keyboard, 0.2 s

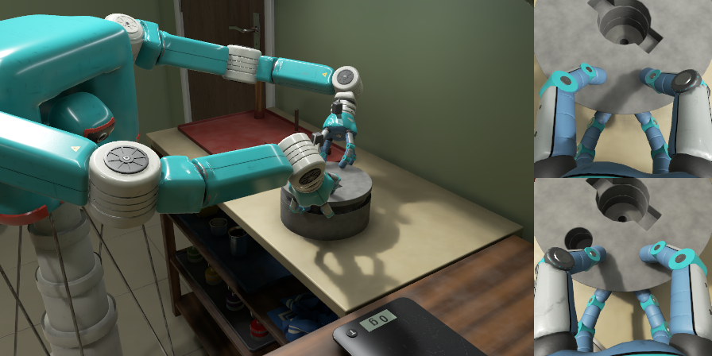R 95 491 896, 22 71 67, 52 49 -70, 42, tips 0 -31 123, 31 0 123, 0 24 121, -26 0 122. L 148 490 1058, -21 72 -66, -83 -49 -27, 43, tips 0 31 123, 31 0 123, 0 -26 122, -25 0 122. Base. Camera 1342, -1 44 90, 100 2 0

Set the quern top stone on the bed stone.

R> a1 f1 s3 middle 0 3 2 ring -3 0 1 L> d1 w3 z3 index -1 0 0 middle 0 -3 1 ring -4 0 1
